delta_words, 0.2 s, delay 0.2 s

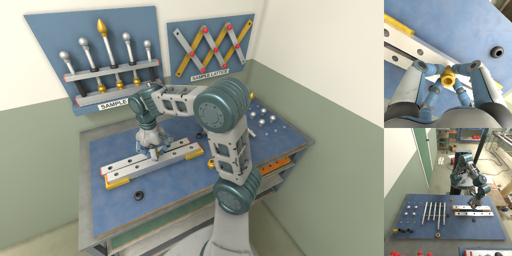R -156 576 463, 0 100 0, -98 0 -21, 28, tips 0 -23 157, 23 0 157, 0 24 157, -24 0 157. Base. Head -25 43. Camera 683, 0 68 73, 100 0 0

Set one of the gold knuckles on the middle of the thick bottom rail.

R down 8 near 1 tipaway 0 close 15t500511495i482500491m500483492r518500491 B500500500
